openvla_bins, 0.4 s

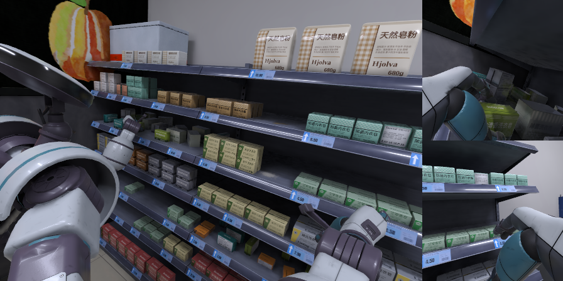R 357 230 574, 15 43 89, 90 -43 6, 119, tips 21 -14 152, 30 130 154, 6 130 155. L -513 -102 1483, 13 25 96, 81 53 -25, 56, tips 21 -20 153, 30 -97 155, 6 -97 154. Base. Camera 1501, 10 -96 -26

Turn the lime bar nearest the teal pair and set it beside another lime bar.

128 128 128 128 128 128 255 128 128 128 128 128 128 128 128 128 128 131 129 128 128 128 90 128 126 128 128 132 128 128 132 128 128 128 128
